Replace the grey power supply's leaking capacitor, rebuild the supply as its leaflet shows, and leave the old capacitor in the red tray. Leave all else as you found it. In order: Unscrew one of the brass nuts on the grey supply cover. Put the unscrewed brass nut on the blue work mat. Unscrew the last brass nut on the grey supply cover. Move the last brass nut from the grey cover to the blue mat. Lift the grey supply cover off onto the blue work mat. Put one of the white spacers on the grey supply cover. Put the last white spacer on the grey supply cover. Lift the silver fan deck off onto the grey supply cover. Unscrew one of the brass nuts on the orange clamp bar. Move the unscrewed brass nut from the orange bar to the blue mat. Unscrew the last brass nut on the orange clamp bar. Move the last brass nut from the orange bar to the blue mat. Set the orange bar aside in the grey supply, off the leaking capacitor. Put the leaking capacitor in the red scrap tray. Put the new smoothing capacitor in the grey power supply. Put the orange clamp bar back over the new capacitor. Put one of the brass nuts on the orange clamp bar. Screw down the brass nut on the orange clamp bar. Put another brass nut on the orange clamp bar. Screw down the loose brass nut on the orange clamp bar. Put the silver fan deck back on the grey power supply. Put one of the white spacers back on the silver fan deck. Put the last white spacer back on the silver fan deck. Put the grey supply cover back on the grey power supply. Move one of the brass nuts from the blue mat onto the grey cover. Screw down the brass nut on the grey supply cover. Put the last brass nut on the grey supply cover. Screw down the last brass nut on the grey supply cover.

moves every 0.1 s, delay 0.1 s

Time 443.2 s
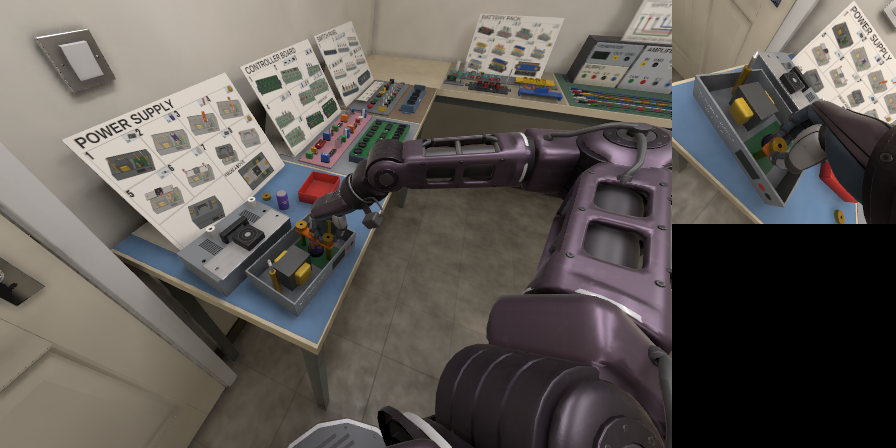C546 R496597338501600500401501516017t513525604i519554605m505554605r492534548l482535543e580541315 E469546

R500500499499443500500
R499500499500440500500i499491497r500501499l500500499
R499500498499443500500
R499500498499450500500e461497519
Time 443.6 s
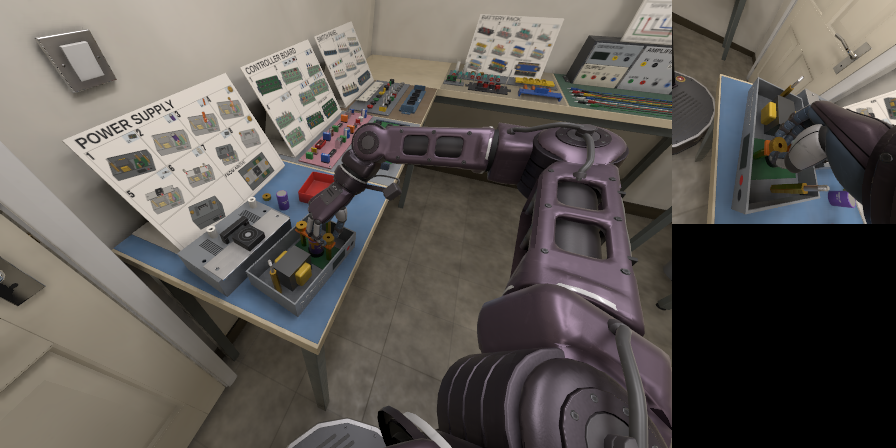C546 R496597339500600501423500436017t513525604i520554605m504554605r492535548l482535543e567544325 E469546

R499500498500456500500e460478514
R500499498500467500500e466469508
R500499499500483499500
Rt500513496i499493498m501494498r499501500
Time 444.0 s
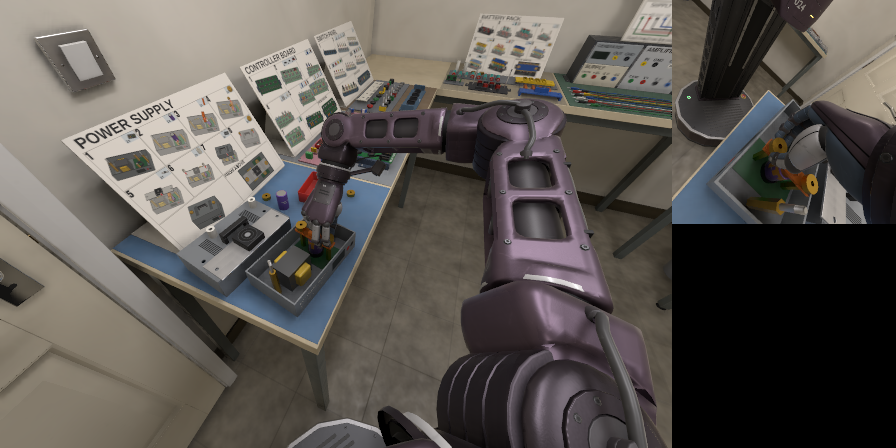C546 R496597338500600500466500406017t513524604i520553605m504553605r492535547l482535542e554536328 E469546

hold
hold
R500500499501502500500t500507498i500497499m500496499
R500499499501508500500t501500500i500499500m499499500r501499500
